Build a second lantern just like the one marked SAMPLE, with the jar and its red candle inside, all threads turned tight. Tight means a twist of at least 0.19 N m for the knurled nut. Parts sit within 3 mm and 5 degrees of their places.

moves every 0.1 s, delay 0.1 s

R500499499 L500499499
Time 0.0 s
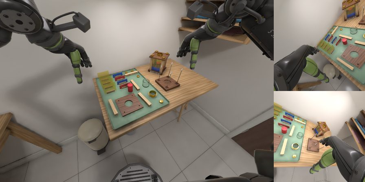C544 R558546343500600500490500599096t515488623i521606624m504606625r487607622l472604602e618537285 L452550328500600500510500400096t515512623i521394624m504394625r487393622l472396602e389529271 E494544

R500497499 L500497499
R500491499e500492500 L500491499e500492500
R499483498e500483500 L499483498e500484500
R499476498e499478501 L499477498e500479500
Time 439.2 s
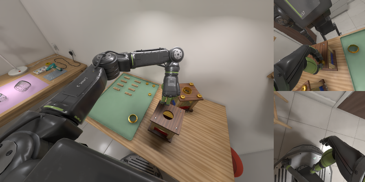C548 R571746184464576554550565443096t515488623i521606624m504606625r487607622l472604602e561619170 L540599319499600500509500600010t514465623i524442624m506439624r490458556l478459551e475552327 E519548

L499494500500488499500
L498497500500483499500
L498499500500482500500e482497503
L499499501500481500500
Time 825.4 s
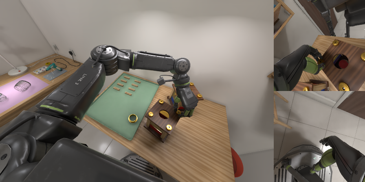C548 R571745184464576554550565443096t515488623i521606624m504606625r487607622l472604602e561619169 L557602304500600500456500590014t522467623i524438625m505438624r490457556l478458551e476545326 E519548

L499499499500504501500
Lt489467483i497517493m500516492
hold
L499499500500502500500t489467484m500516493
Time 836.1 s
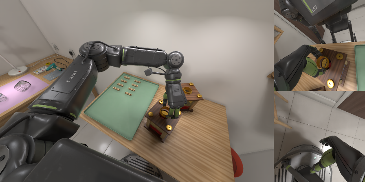C548 R571746184464576554550565443096t515488623i521606624m504606625r487607622l472604602e561619170 L541596303500600500483500599044t515483624i524424625m506425625r490457556l478458551e467543328 E519548

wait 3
L498499500
hold
L498499501
hold
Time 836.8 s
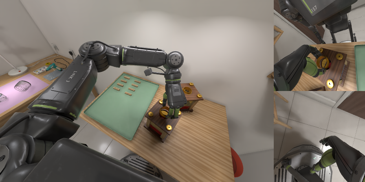C548 R571746184464576554550565443096t515488623i521606624m504606625r487607622l472604602e561619170 L540596303500600500483500599044t515483624i524424625m506425625r489457556l478458551e466543328 E519548

hold
L499502500
L499505500500500501500
L499506500501500502500
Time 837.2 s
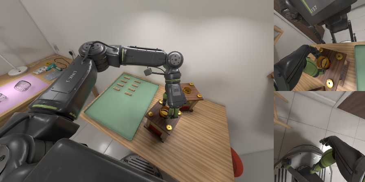C548 R571746184464576554550565443096t515488623i521606624m504606625r487607622l472604602e561619170 L540596303500600500483500599044t515483624i524424625m506425625r489457556l478458551e466543328 E519548

L500505500
L500504500
L499503500
L499501501
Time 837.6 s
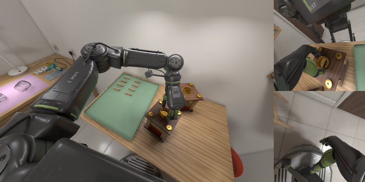C548 R571746184464576554550565443096t515488623i521606624m504606625r487607622l472604602e561619170 L540599303498600501483499599044t515483624i524424625m506425625r489457556l478458551e467544328 E519548

L500500501
L499499501
L498499501
L497499500
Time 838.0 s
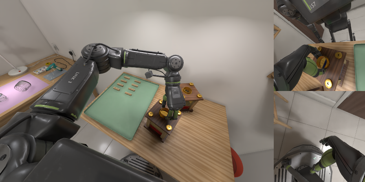C548 R571746184464576554550565443096t515488623i521606624m504606625r487607622l472604602e561619170 L540600303498600501483499599044t516483624i524424625m506425625r489457556l478458551e468544328 E519548

L497500499
L498500499
L500499498
L501499499
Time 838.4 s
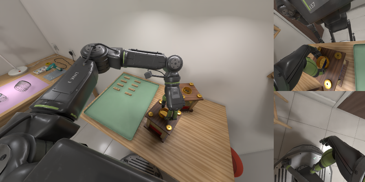C548 R571746184464576554550565443096t515488623i521606624m504606625r487607622l472604602e561619170 L540600303498600501483499599044t515483624i524424625m506425625r489457556l478458551e467544328 E519548

L501499500
L500500501
L499500502
L498501501
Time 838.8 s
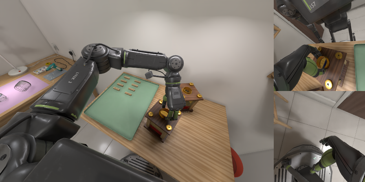C548 R571746184464576554550565443096t515488623i521606624m504606625r487607622l472604602e561619170 L541600303498600501483499599044t516483625i524424625m506425625r489457556l478458551e468545328 E519548

L498501500
hold
L499500500
hold
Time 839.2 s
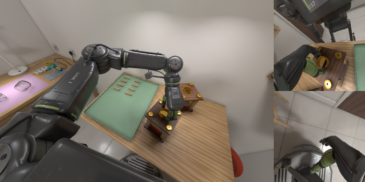C548 R571746184464576554550565443096t515488623i521606624m504606625r487607622l472604602e561619170 L540600303498600501483499599044t516483625i524424625m506425625r489457556l478458551e468545328 E519548

hold
L499502500
L499504500
hold
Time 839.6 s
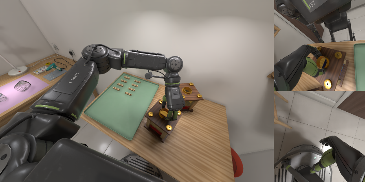C548 R571746184464576554550565443096t515488623i521606624m504606625r487607622l472604602e561619170 L540601303498600501483499599044t516483625i524424625m506425625r489457556l478458551e467545328 E519548

hold
hold
Lt500490499i499505500m500504499
Lt500501500i500501500m500501500
Lt500502500i500498500m500498500
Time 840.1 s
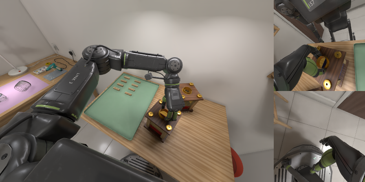C548 R571746184464576554550565443096t515488623i521606624m504606625r487607622l472604602e561619170 L540602303498600501483499599044t515483625i524424625m506425625r489457556l478458551e468546328 E519548

Lt500504500i500496500m500496500
Lt500507500i500491500m500490500r500501502l500501501
Li500493500r500500504l501502505
L499500500t500503500m500495500r500501504l500501503
